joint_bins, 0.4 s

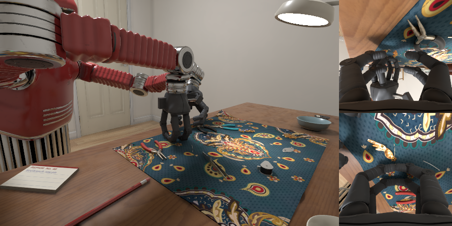R joints 122 41 -106 92 -79 84 -66, 611 -227 0, 0 0 -100, 43 -90 0, 0, tips 18 -5 132, 18 5 132, -18 5 131, -18 -5 131. L joints 91 1 -56 55 -86 79 36, 656 -148 29, -13 -71 -69, 98 -18 0, 36, tips 19 26 131, 18 -26 131, -18 -26 131, -18 26 131. Torso joints 185. Camera 594 -757 222, 0 97 -25, 100 1 2

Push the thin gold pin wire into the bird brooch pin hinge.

129 130 128 131 128 128 129 0 128 128 128 128 128 128 128 128 128 128 128 128 128 128 128 128 128 128 128 73 128 128 128 128 128 128 128 128 128 128 128 128 128
